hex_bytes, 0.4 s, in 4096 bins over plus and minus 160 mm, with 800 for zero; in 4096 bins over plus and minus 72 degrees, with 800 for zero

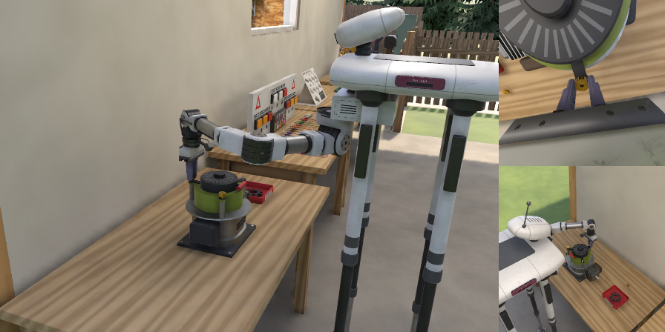R -197 616 1612, 0 100 1, -38 0 -93, 23. Base. Camera 850, 1 33 94, 100 -3 0

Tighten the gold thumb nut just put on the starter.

8028048017FF800909B2D800800800
